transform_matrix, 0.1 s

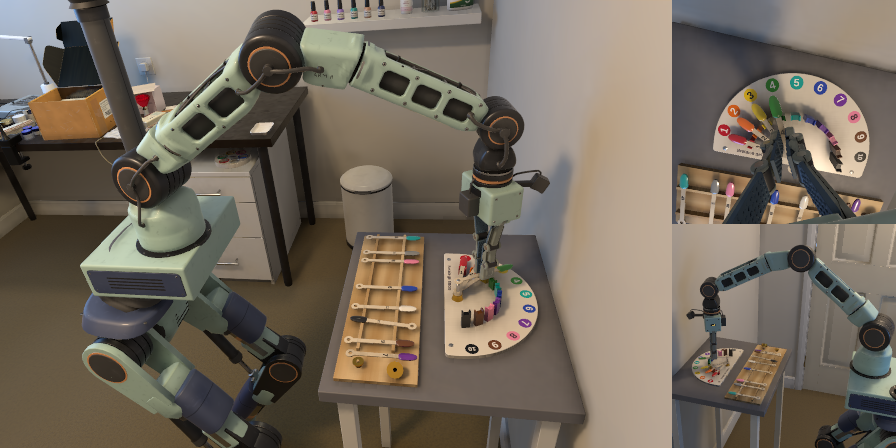R 639 3 67, 0 0 -100, 46 -89 0, 7. Base. Camera 549 -745 648, -20 82 -54, 98 17 -10
matrix: 0.889 0.458 -0.003 0.639 0.458 -0.889 -0.004 0.003 -0.004 0.002 -1.000 0.067; gripper: 0.007
base: 0.000 0.000 0.000

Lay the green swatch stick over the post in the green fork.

matrix: 0.886 0.464 0.000 0.640 0.464 -0.886 0.005 0.002 0.002 -0.004 -1.000 0.059; gripper: 0.000
